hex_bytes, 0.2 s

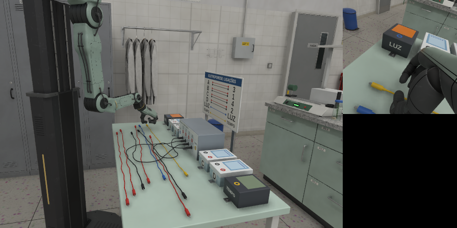R -149 492 1595, -12 93 34, 94 0 33, 9, tips 22 37 129, 23 76 131, 8 53 90, -13 48 80. Base. Camera 528, 1 25 97, 100 -3 0

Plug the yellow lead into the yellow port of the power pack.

8938068C38677FE6ECEC7800800800800800800800800800800800800800800800
